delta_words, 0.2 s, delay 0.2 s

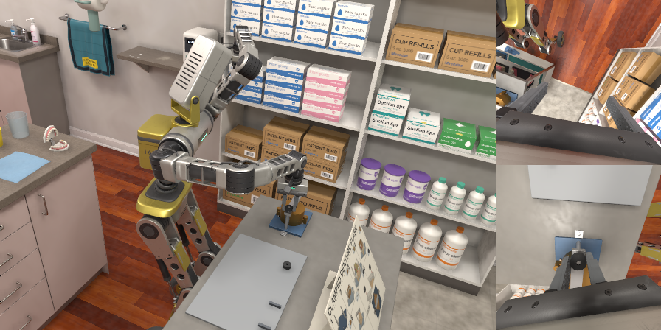R 222 936 1250, 0 100 0, -99 0 11, 29. L 2 650 1843, 0 100 0, 22 0 97, 110. Base. Camera 1052, 4 52 85, 100 -7 0

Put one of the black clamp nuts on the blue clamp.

R left 1 down 1 away 1 cw 19 open 15 L right 0 B500500500
